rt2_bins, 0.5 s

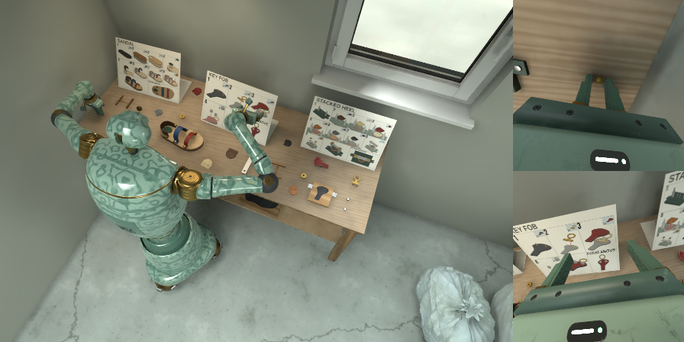R 565 -303 328, 82 0 -58, 1 -100 1, 99. L 437 635 12, -2 0 -100, 6 100 0, 23. Base. Camera -362 -730 1589, 44 19 -88, 39 -92 -1

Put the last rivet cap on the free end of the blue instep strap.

0 128 128 128 128 128 128 25 129 129 131 128 128 128 200 128 128 128
